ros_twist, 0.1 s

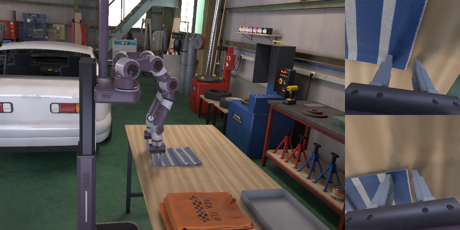R 268 -106 838, 5 0 -100, -100 1 -5, 40. L 273 138 839, 5 1 -100, -100 0 -5, 41. Base. Camera -103 -1874 1654, 24 93 -27, 97 -22 7

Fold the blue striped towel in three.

right_twist: {linear: {x: -0.004, y: -0.001, z: -0.012}, angular: {x: 0.00, y: 0.00, z: 0.00}}
right_gripper: {position: 0.040}
left_twist: {linear: {x: 0.002, y: -0.003, z: -0.007}, angular: {x: 0.00, y: 0.00, z: 0.00}}
left_gripper: {position: 0.041}
cmd_vel: {linear: {x: 0.000, y: 0.000}, angular: {z: 0.00}}
